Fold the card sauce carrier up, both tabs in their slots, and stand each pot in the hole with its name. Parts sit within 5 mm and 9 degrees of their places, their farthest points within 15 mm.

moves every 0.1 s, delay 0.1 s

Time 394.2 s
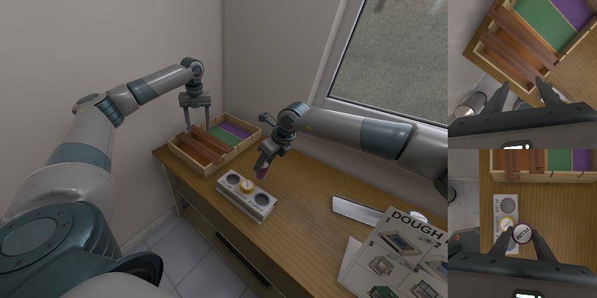C539 R532627373483596522580500560054e597552293 L471613419500600500600500508073e408562363

R438498517
R447509514
R459522510
R476527506
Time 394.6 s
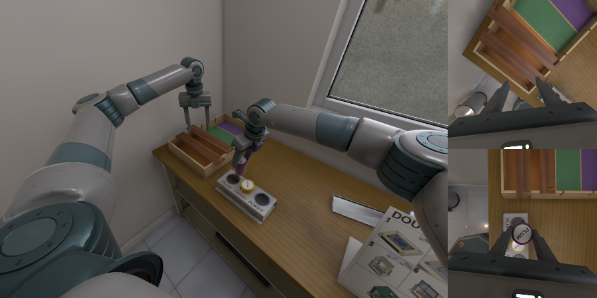C539 R514628379483596522580500560054e583553299 L471613419500600500600500508073e408562363

R489524502
R498514500
R500506498
hold
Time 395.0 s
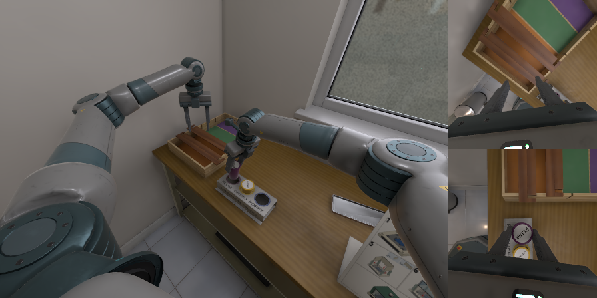C539 R510636380483596522580500560054e577559301 L471613419500600500600500508073e408562363

hold
hold
R500506498
R500515498
R500525498
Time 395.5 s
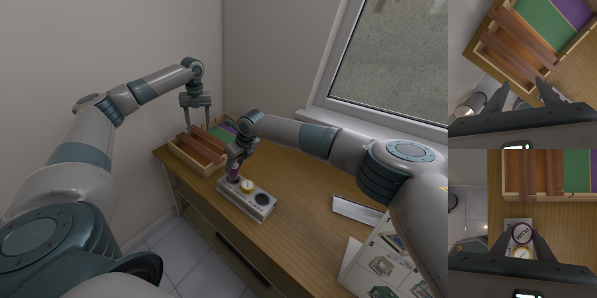C539 R510637380483596522580500560054e577559301 L471613419500600500600500508073e408562363

R501528499
R501525498
R501520499
R500514498
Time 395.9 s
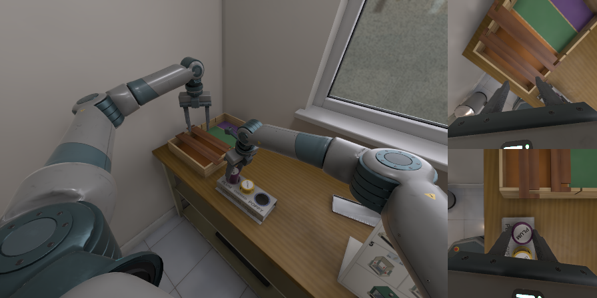C539 R510646380483596522580500560054e576565301 L471613419500600500600500508073e408562363

R500510498
R500505498
hold
hold
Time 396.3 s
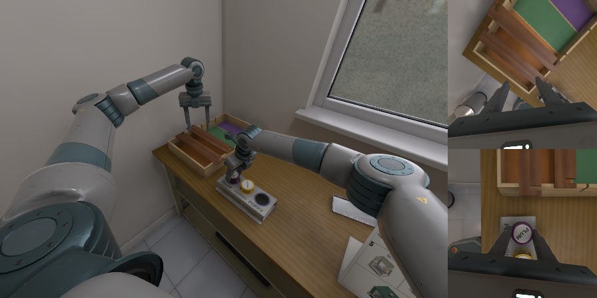C539 R510651380483596522580500560054e575568301 L471613419500600500600500508073e408562363

hold
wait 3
R500498499500500500518
hold
hold
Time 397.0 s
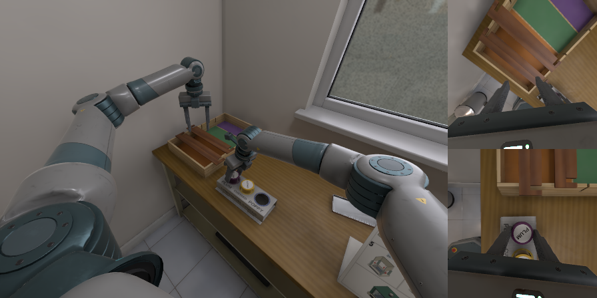C539 R510651380483596522580500560072e575568301 L471613419500600500600500508073e408562363

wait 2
R500492498
R501481498500500500506
R506467497
R514456495
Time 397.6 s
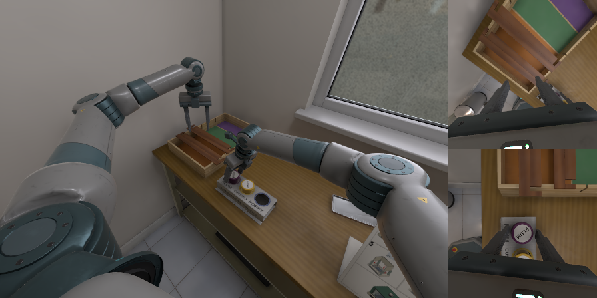C539 R510649380483596522580500560078e575567301 L471613419500600500600500508073e408562363

R529459490
R544470484
R558484480
R563492479
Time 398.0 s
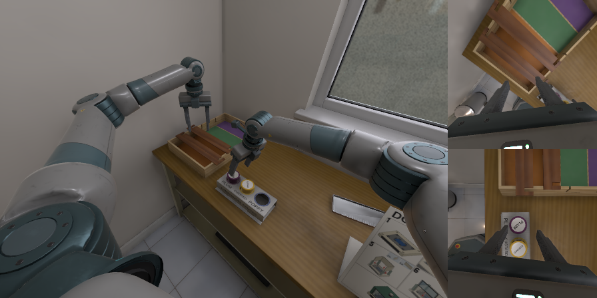C539 R521635377483596523580500560078e590557297 L471613419500600500600500508073e409562363

R565495478
R564495478e550493473
R564495478e547494472 Le502497501
R564495478
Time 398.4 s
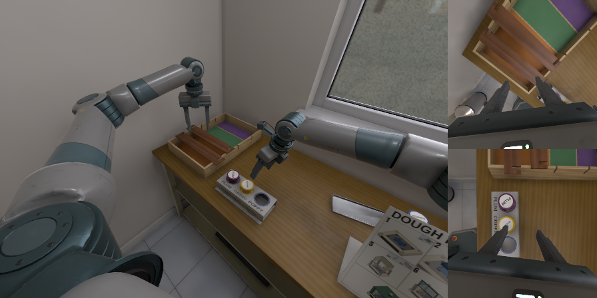C539 R542633370483596523580500560078e609554287 L471613419500600500600500508073e408562363

R565495478
R565496478
R565496478
R564495478
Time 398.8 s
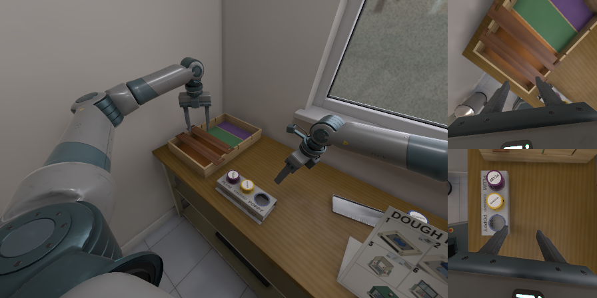C539 R565632362483596522580500560078e624554275 L471614420500600500600500508073e408561363

R564495478 L500499499
R564496478
R565497479
R565498478
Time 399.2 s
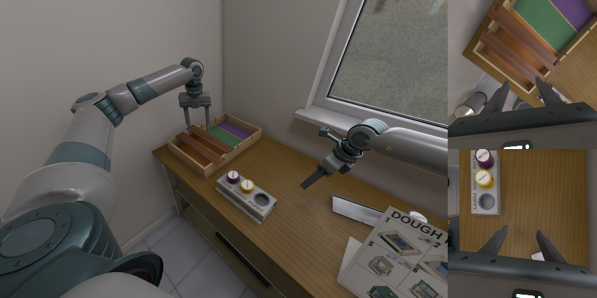C539 R584631356483596522580500560078e633555265 L471614420500600500600500508073e408561363

R565499478e522501469
R564500478
R564501479
R564502479
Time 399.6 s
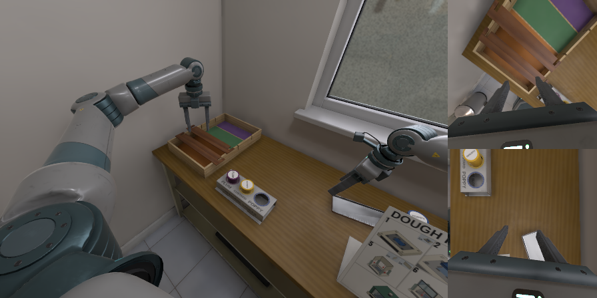C539 R609631348483596522580500560078e644555250 L470614420500600500600500508073e408561363

R564504478
R565505478
R564506478
R564507479
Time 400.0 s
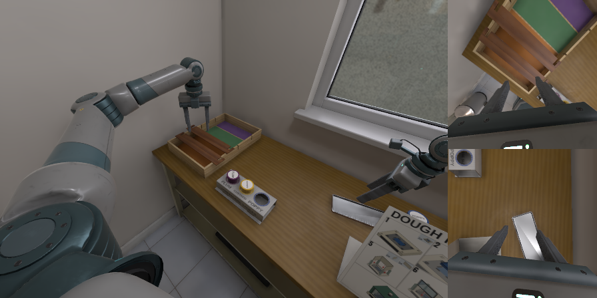C539 R632632341483596522580500560078e648558240 L470614420500600500600500508073e407561363

R564509479
R564510479
R561510479
R557510480e500506497
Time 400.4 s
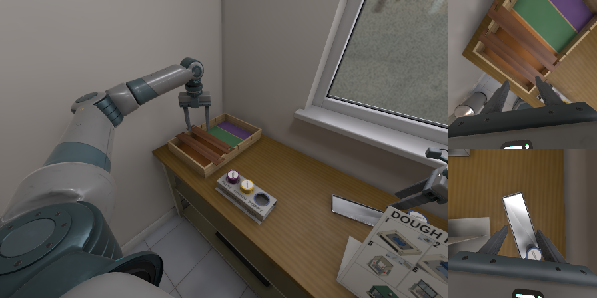C539 R654636334483596522580501560078e650562235 L470614420500600500600500508073e407561364

R547508484 Le504500502
R536505488
R521504492
R510501496
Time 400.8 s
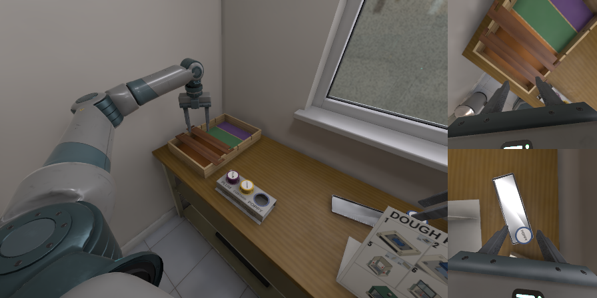C539 R669639329483596522580501560078e650563235 L470614420500600500600500508073e407561364

hold
hold
R500500499
R499506499
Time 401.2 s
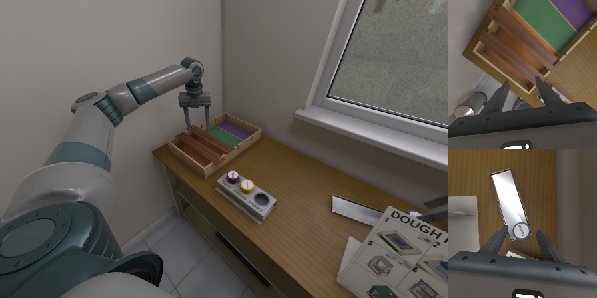C539 R671639328483596522580500560078e650564235 L470614420500600500600500508073e407561364

R498514499
R498522499
R498525500
R499523500
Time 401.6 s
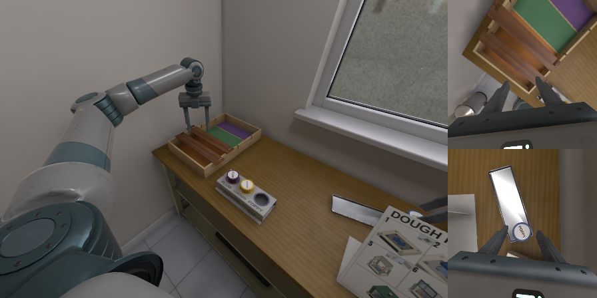C539 R671646328483596522580500560078e650567235 L470614420500600500600500508073e407561364

R499518499
R500510499
hold
hold
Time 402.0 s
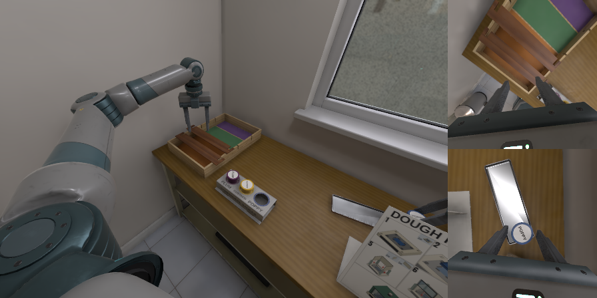C539 R671651328483596522580500560078e649570236 L470614420500600500600500508073e407561364

R499499499500500499472
hold
hold
hold
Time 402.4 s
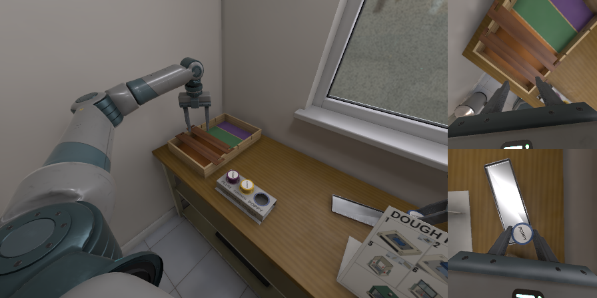C539 R671651328484596522580500560056e649569236 L470614420500600500600500508073e407561364

hold
R500499498500500500493
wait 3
R499488499
R498476499
R494460502
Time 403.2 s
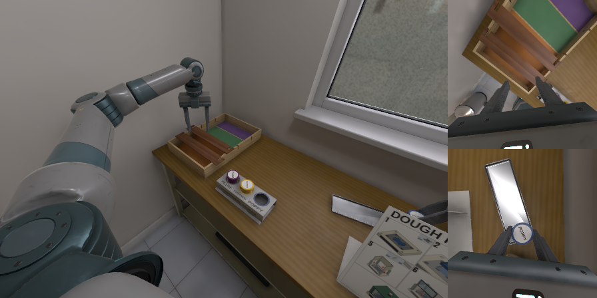C539 R670649328484596522580500560056e649569236 L470614420500600500600500508073e407561363

R486453504
R470458509e500477501
R455470514e499483505 Le505503502
R443485518500500501500e496488511 Le504503502
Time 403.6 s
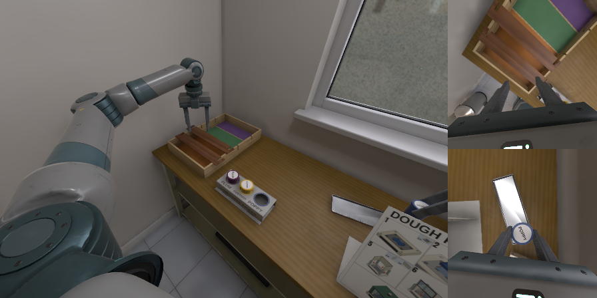C539 R662635332484596522580499560056e651561234 L470615420500600500600500508073e407562364

R438494520
R437496521
R437497521
R437498520
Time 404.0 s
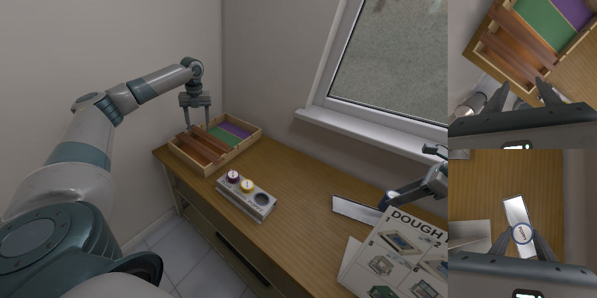C539 R641632339484596522580500560056e649557239 L470613420500600500600500508073e407561363

R438498520
R438498519
R437497519
R437497517e483497530
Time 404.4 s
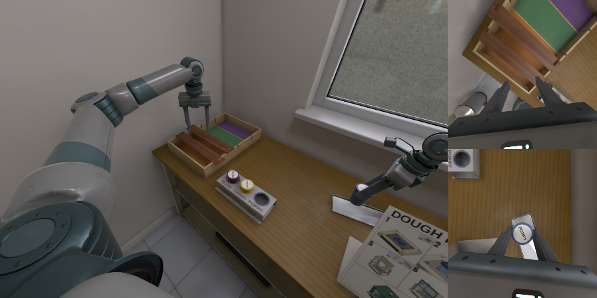C539 R619632347484596522580500560056e645557248 L470613420500600500600500508073e407561363

R436497515e481496532
R436497512e481495529
R435497510e480496529
R435497508e478496530
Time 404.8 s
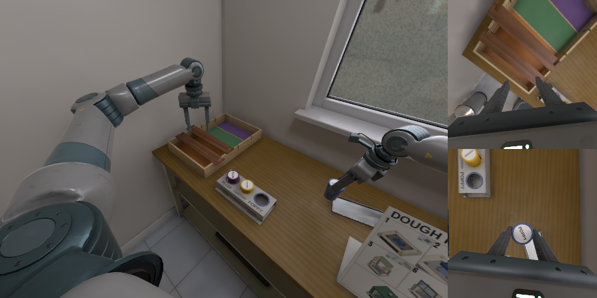C539 R600632351484596522580500560056e640555256 L470613420500600500600500508073e408561363

R435496506
R435497503
R435496501
R434496498
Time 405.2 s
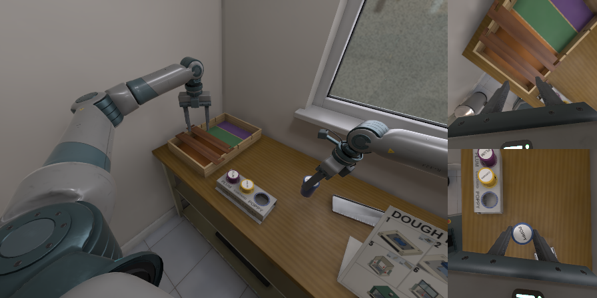C539 R577631354484596522580500560056e633553265 L470613420500600500600500508073e408561363

R434496497
R434497496
R435497496
R441502496
